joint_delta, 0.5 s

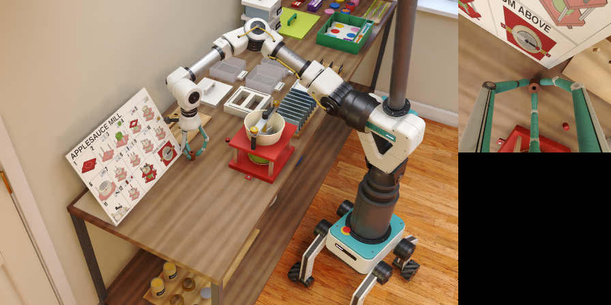R joints -1 115 0 86 -65 75 -23, 528 -543 808, -1 -1 -100, -94 -33 1, 28, tips 0 -20 199, 18 10 199, -17 10 200. Torso joints 156. Base. Camera 1375 553 2119, -50 -53 -69, -73 69 0

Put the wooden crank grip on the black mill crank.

R500499500500499499500478t500504500i495497499m506496499 B500500500
